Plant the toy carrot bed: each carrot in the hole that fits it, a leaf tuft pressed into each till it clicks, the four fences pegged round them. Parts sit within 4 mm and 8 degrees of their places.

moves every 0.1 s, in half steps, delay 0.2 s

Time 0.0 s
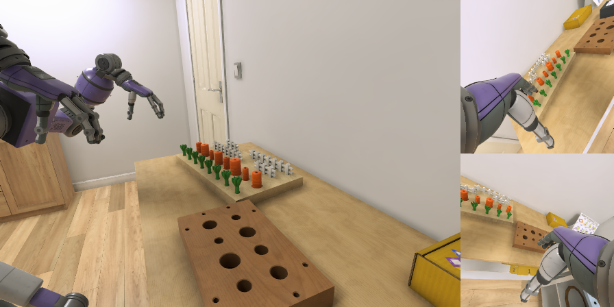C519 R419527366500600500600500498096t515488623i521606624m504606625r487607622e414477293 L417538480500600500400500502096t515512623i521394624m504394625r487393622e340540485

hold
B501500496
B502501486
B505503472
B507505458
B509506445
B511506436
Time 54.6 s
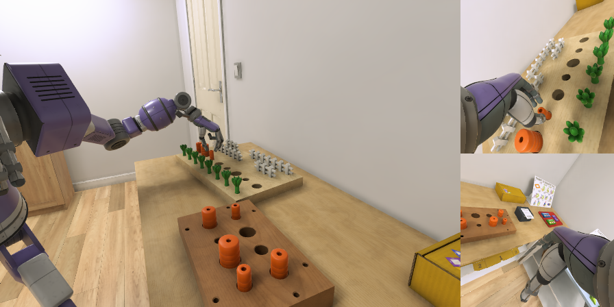C519 R422527322500600500584500445096t515488623i521606624m504606625r487607622e379477264 L476578493500600500400500507022t515472625i524435626m506434626r490460566e390552467

Lt500499500i500506500m500506500
Lt500497499i500502499m500502499
Lt501490497i499503498m500502498r500500498
Lt501484495i499504498m499504497r500500497
Lt501484495i499506498m499506497
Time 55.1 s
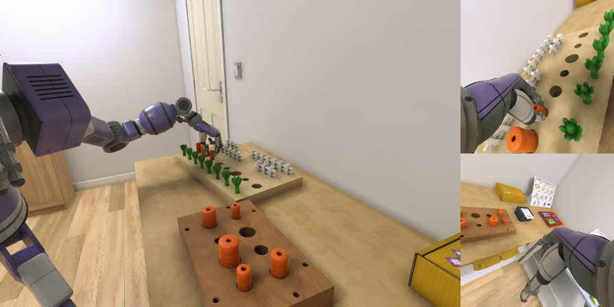C519 R422527322500600500584500445096t515488623i521606624m504606625r487607622e379477264 L476582493500600500400500507012t515469625i524443626m507441626r490460566e389553466

L500496500i499507497m499507497r500500497
L500476500m500508497r500500497
L499452497i498507498
L502424485r500500497
L508410467
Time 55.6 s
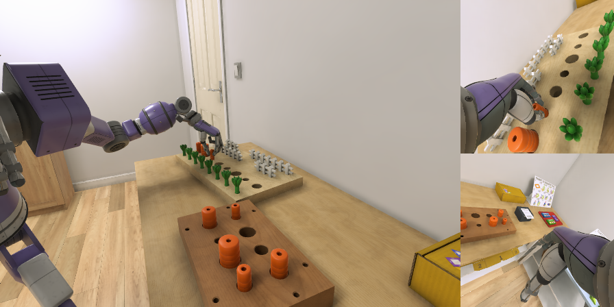C519 R422527322500600500584500445096t515488623i521606624m504606625r487607622e379477264 L476580493500600500400500507009t515465624i524442625m506440625r490460562e389552467

L515422429502496501500r500499497
L522442394500494500500
L525470375500494500500
L525490366500494500500r500499498
L525500366
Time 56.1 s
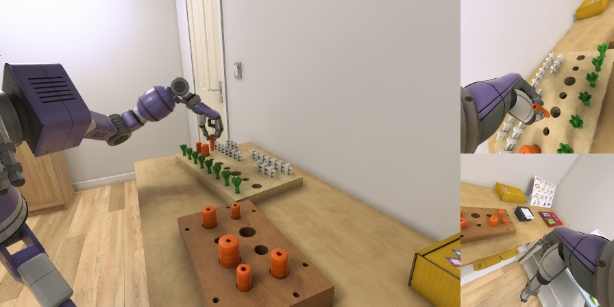C519 R422527322500600500584500445096t515488623i521606624m504606625r487607622e379477264 L479561479500600500400500504009t515465624i524442626m506440625r490459558e392547469

L524500365497496501500
L520498363497494501500r500499499
L518498366498494499500e558468500
L516500362498494499500e568458499
L513500363497494501500
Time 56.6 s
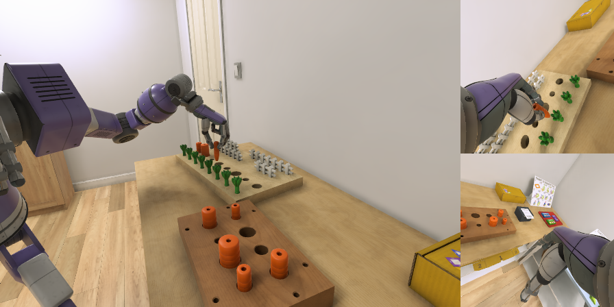C519 R422527322500600500584500445096t515488623i521606624m504606625r487607622e379477264 L486560443500600501400500499009t515465624i524442626m506440625r490458556e400545469

L511498362497494501500
L511498366498494499500
L509498363498494499500
L505498365499494502500
L503498361500494500500
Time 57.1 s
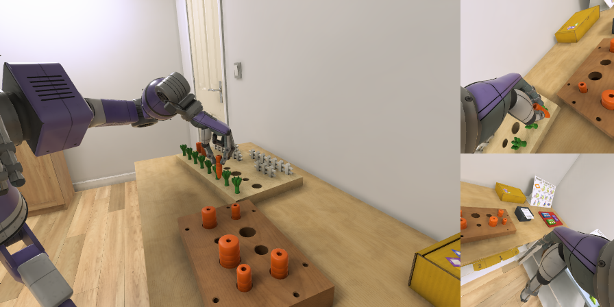C519 R422527322500600500584500445096t515488623i521606624m504606625r487607622e379477264 L489559406500600501400500494009t515465624i524442626m506440625r490457556e424530465

L502498366498494499500e601410400
L502498377e581428397
L501500395497496501500
L499498420
L499498443498498499500
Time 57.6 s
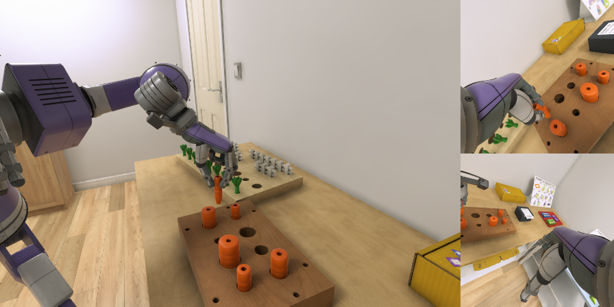C519 R422527322500600500584500445096t515488623i521606624m504606625r487607622e379477264 L490559371500600501401500489009t515465624i524442626m506440625r490457556e451506443

L501498472
hold
hold
hold
hold
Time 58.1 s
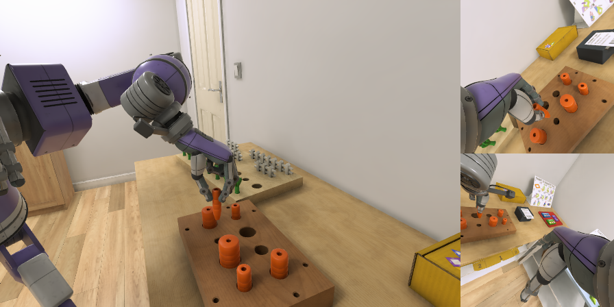C519 R422527322500600500584500445096t515488623i521606624m504606625r487607622e379477264 L490559358500600500401500487009t515465624i524442626m506440625r490457556e458500430

hold
hold
L498522499501500498500
L497544498505500496500
L497560498505500496500
L497566498503500495500
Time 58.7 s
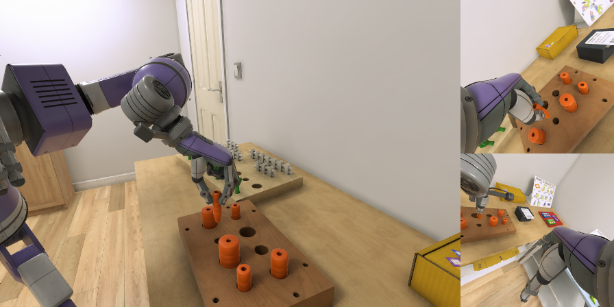C519 R422527322500600500584500445096t515488623i521606624m504606625r487607622e379477264 L490562358501600500401501487009t515465624i524442626m506440625r490457556e458500429

L497562498e512526484
L498554499
L500546500
L500538500
L500522500
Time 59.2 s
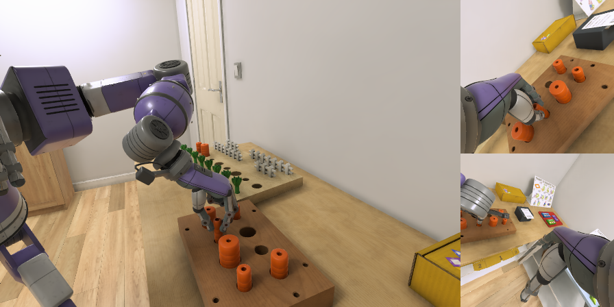C519 R422527322500600500584500445096t515488623i521606624m504606625r487607622e379477264 L489578358504600503401504487009t515465624i524442626m506440625r490457556e461505425

L500508500
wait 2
Lt500493498i499504499m500504498
Lt500501500i500501500m500501500
Li500499500m500499500
Lt500501500i500498500m500498500
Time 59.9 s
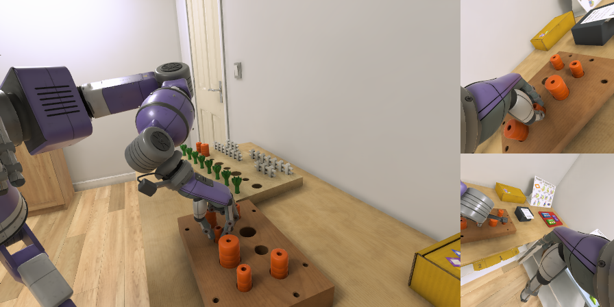C519 R422527322500600500584500445096t515488623i521606624m504606625r487607622e379477264 L489581357504600503401504487010t515465624i524442626m506440625r490457556e462507424

Lt500501500i500497500m500497500
Lt500502500i500497500m500497500
Lt500505500i500494500m500495500r500501504
Lt500504500m500497500r500503506
Lr500502508
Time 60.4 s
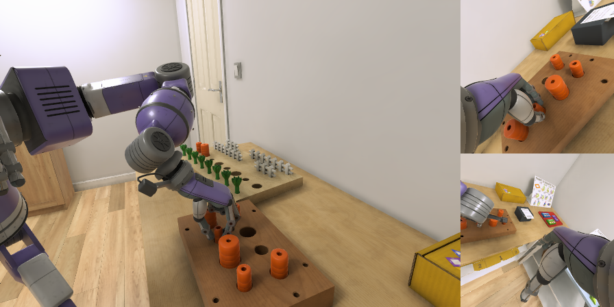C519 R422527322500600500584500445096t515488623i521606624m504606625r487607622e379477264 L489582358504600503401504487015t515468624i524439626m506437626r490457556e462507424

hold
Lr500500504
hold
L500488500r500500502
L500466500
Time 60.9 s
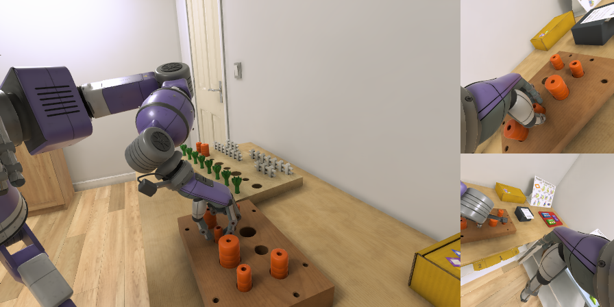C519 R422527322500600500584500445096t515488623i521606624m504606625r487607622e379477264 L489582358504600503401504487023t515472624i524434626m506434626r490460564e462507424

L500440507t500505500i500496500m500496500
L498418522t500509500i500492500m500492500
L497428555
L496460598501500503500
L495492628500500504500
